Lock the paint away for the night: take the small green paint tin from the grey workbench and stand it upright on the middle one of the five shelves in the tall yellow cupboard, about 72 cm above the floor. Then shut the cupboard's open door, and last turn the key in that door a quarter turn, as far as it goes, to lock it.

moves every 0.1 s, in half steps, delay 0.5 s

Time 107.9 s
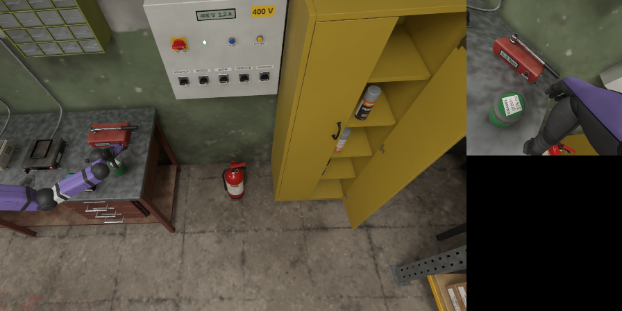C560 R328808432500600500496500600093t515490622i521603619m504605623r487605619l472601598e284762356

hold
R498502499502504501500
R497502496504510505500
R495504493507518508500
R498506492509528512500
R491510491511532513500
R492510489511534513500
R492508489513534514500
R492508489513536514500
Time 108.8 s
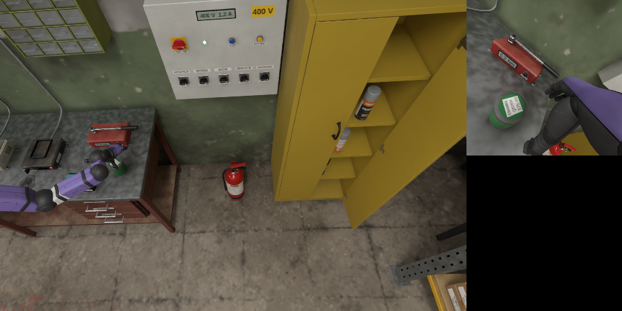C560 R327808432497600502502498600093t515490622i521603619m504605623r487605619l472601598e282764354

R492508489513536514500
R490510490513534514500
R492510489513534514500
R491510488513536514500
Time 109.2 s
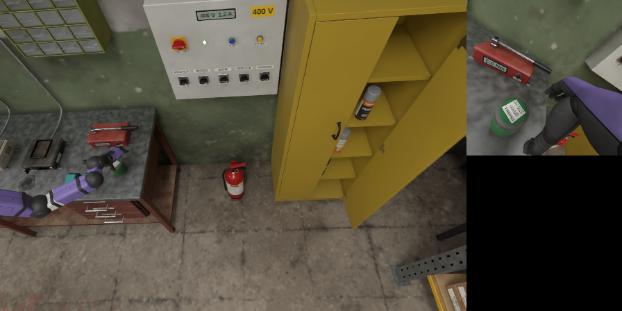C560 R325810430489599512526491596093t515490622i521603619m504605623r487605619l472602598e273768349

R491508488513536514500
R490508490513534514500
R491510491513534514500
R490510490513536514500
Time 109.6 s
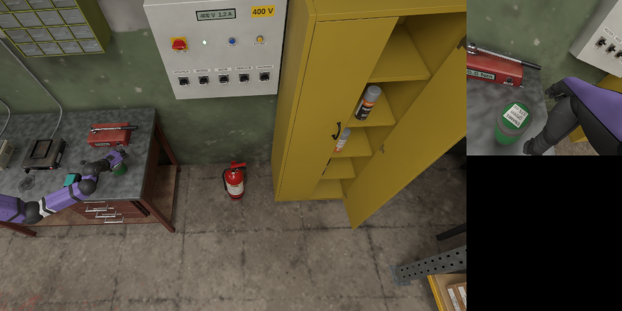C560 R324812428483596524550487586093t515490622i521603619m504605623r487605619l472602598e263772343

R491510488512536516500
R490510490512534516500
R491508491511534513500
R488510489511536513500
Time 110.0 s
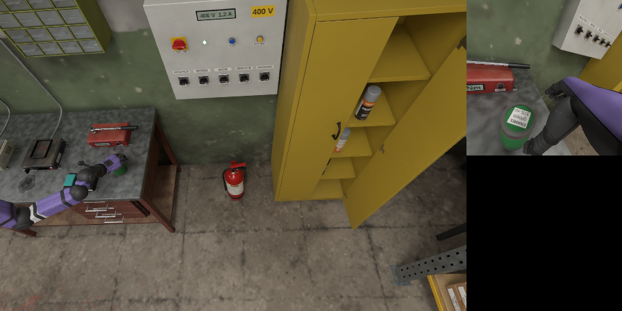C560 R322813427481591537570487570093t515490622i521603619m504605623r487605619l472602598e253774339

R488510489513536514500
R490510490513536514500
R491508491511532513500
R490508492510528510500
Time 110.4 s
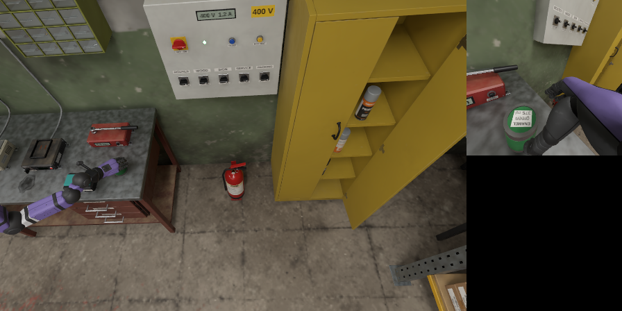C560 R320815425482586548586490549093t515490622i521603619m504605623r487605619l472602598e243775334

R494506494507522508500
R494506494504514505500
R499500497503508502500
R498500499502504501500
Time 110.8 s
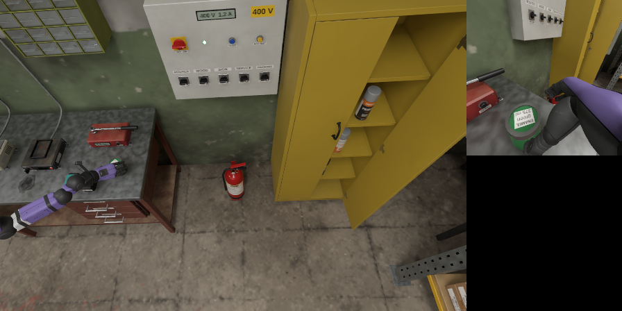C560 R318817423487580559596497526093t515490622i521603619m504605623r487605619l472602598e236775329

hold
hold
hold
R502514508
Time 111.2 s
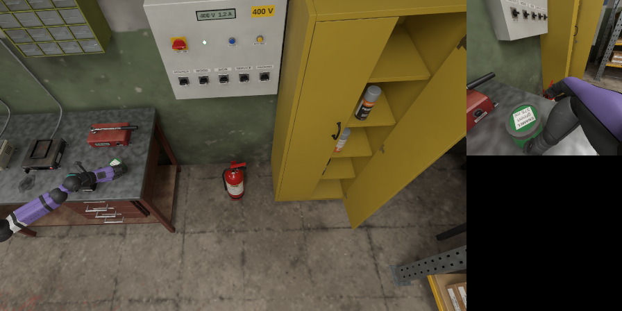C560 R317818422491577564599500515093t515490622i521603619m504605623r487605619l472602598e234774326

R504530518
R504548534
R501556544t500501500i500499500r500499500
R497556546m500499500
R495548538t500504500i500497501m500496500r500496500l500497502
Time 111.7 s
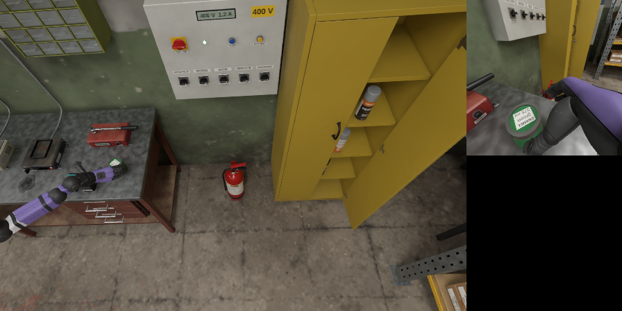C560 R317818422491577564599500514093t515490622i521603619m504605623r487605619l472602598e235774326

R496536528t500505500i500497501m500495500r500495500
R498524520t500501500m500495500r500495500l500497502
R500510512500500500500t500498500m500495500r500496500l500497502
Rm500495500r500496500l500496502
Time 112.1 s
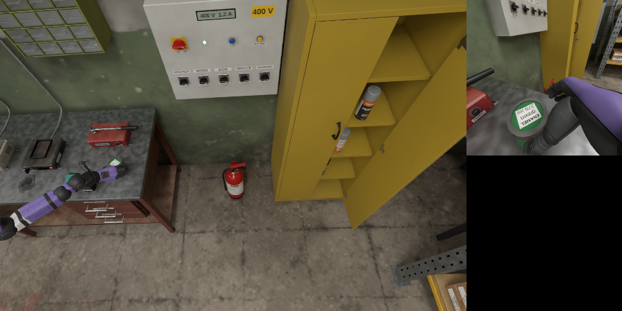C560 R317829430491577564599500514093t515491622i521602619m504605623r487605620l472602598e240775331

Rt500499500m500495500r500496500
Ri500504499m500495500r500496500l500496502
Rm500495500r500496500l501496502
Rm500495500r500496500l501496502
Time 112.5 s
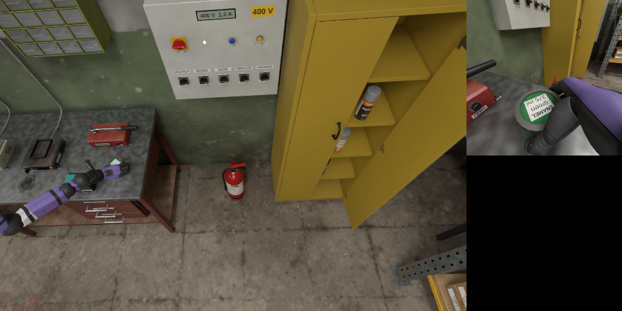C560 R317834435491577564599500514092t515493622i521600620m504600623r488599620l472598600e243775334

Rm500495500r500496500l500496502
R500502500m500495500r500496500l500496501
Rm500495500r500496500l500496501
Rm500495500r500496500l500497501
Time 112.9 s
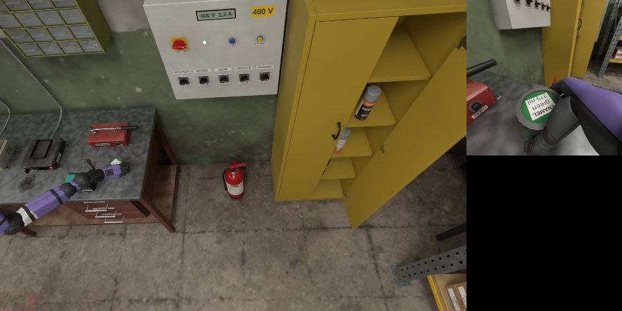C560 R317834435491577564599500514092t515491622i521602620m504594623r488594620l472594603e243775334

R500500500m500495500r500496500l500501500
Rt500510502i500496502m500498500r500503500l500504499
hold
Rr500503500
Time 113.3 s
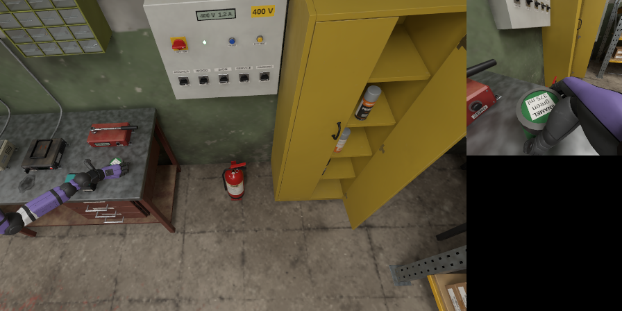C560 R317834435491577564599500514089t515491622i521603619m504587623r488589620l472588605e243775334

Ri500498501m500496500
Rt500506500i500498500m500494499l500499500
R502500501t500508501i500497501
R502490501t500509501m500493499r500499500
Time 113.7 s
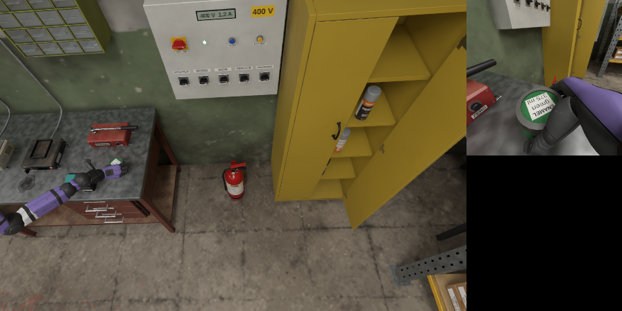C560 R317834435491577564599500514084t515494623i521601620m504586623r488588620l472589604e243775334

R502472501t500511501i500498501
R502444501t500513501i500496501m500492499
R502416501t501513501m501491499r500499500l500499501
R491402491500498500500t502514501i500496501m501489499r500498500
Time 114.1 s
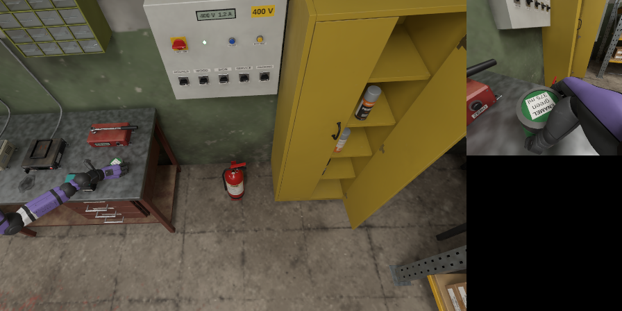C560 R316834435491577564599500514080t515496623i521598621m504586623r488590620l472589604e243775334

R478402478500496500500t502515501i500497501m501488499
R454430459499494502500t501517498i500493501m500492499r500494500l500495502
R437458444500492500500t501516496i500490501m500492499r500492500l500493502
R439482445500492500500t499497498i500494500m500497501r500496500l500496501
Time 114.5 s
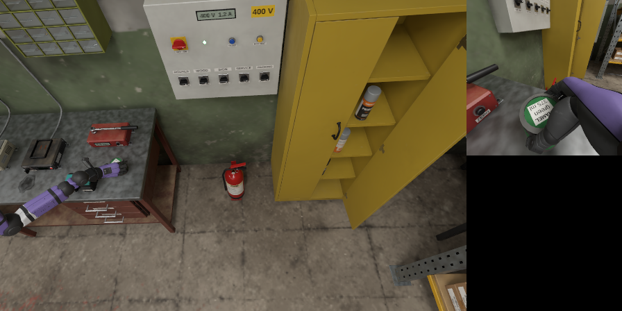C560 R317825435491577564599500514077t514498623i521594622m503587623r488589620l472589604e242775332

R463496468t499493500i500496500m500498501r500495500l500495501
Rt499493501i500497500m500498501r500495500l500495501
Rt500500501i500494500m500496500
Rt500504500m500496500r500495500
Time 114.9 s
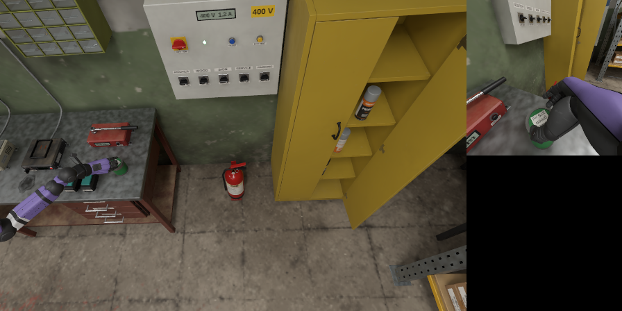C560 R309809428489577563598500518044t516520622i521586623m504573622r488583620l472584606e234774324

R500500500t500506500i500496500m500496500r500494500l500494501
Ri500495500m500496500r500494500
Rt500505500i500495500m500496500r500494500
Rt500505500i500495500m500496500r500494500l501496500
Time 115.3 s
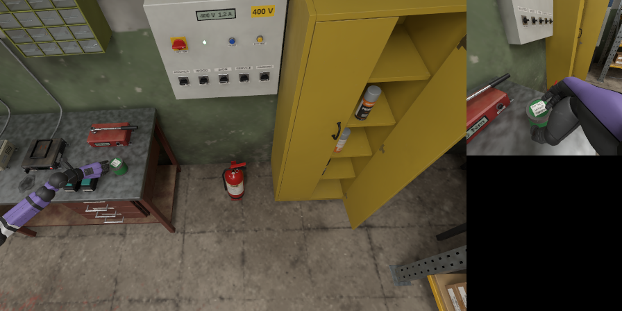C560 R304809424488577563598500520045t515514622i521581623m504569623r488577620l472578607e231773319

Rt500506500i500495500m500496500r500494500
Rt500506499i500495500m500496500r500494500
Rt500506499i500495500m500496500r500494500l500497500
Rt500505500i500495500m500496500r500494500l500496500
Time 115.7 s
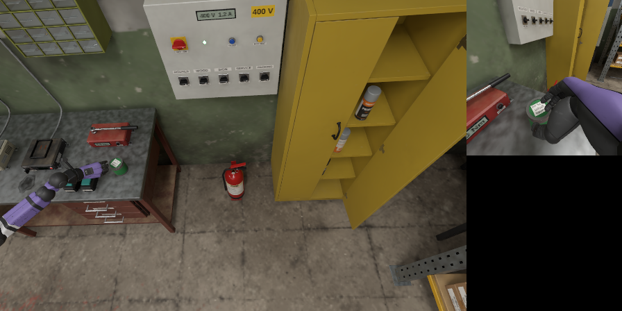C560 R304809424487577563598500520033t515521622i521574623m504564623r488569620l472573608e231773319

Rt500504500i500495500m500496500r500494500l500496500
Rt500504500i500495499m500496500r500494500l500496500
Rt500505500i500494499m500496500r500494500l500495500
Rm500496500r500495500l500494500
